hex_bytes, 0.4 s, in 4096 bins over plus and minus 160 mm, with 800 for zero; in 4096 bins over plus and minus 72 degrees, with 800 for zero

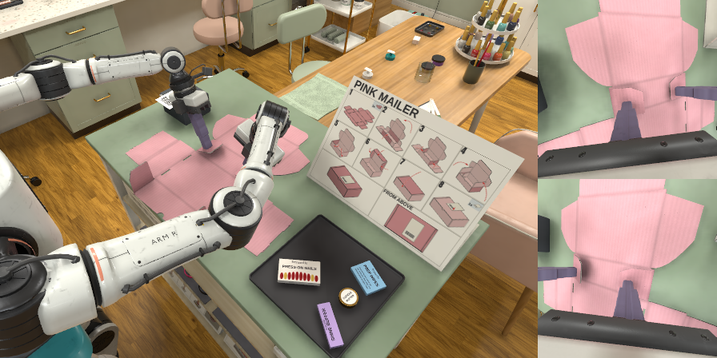R -65 753 726, -28 93 25, 70 37 -61, 0. L -189 747 832, 26 94 -24, 70 -35 -62, 0. Base. Camera 776, 0 74 68, 100 0 0

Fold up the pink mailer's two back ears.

800800800800800800FFF8057EE85D7E6803804FFF800800800
